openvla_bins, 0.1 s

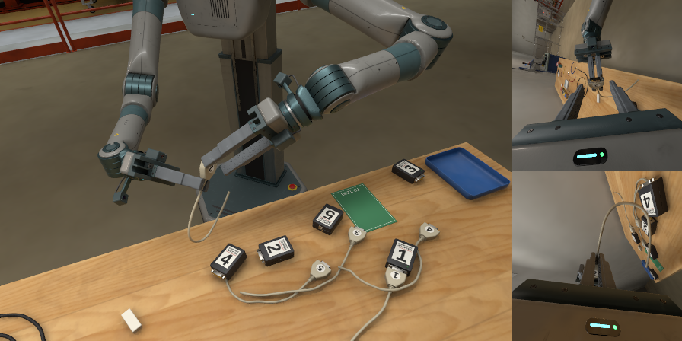R -114 28 672, 86 21 -47, 43 20 88, 8. L -75 -12 664, -81 52 27, 43 20 88, 62. Camera 645, -7 -75 -65

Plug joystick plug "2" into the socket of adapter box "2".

128 128 128 128 128 128 1 140 122 124 130 128 128 124
